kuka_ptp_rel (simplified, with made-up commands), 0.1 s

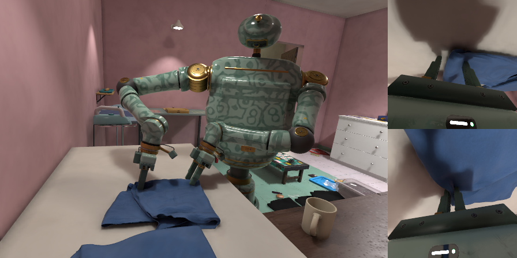R joints 48 77 -76 123 71 -83 148, 356 -389 864, 19 -16 -97, 92 36 12, 10. L joints 57 -14 -101 91 55 -89 69, 271 -223 864, 29 -39 -88, 92 38 13, 50. Torso joints 370. Base. Camera 976 -157 1227, -97 -9 -22, -11 99 7

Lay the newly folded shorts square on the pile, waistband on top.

R: GRIP(5.5)
L: PTP_REL {A1 -0.07, A2 0.00, A3 -0.07, A4 -0.11, A5 -0.12, A6 0.15, A7 -0.06}
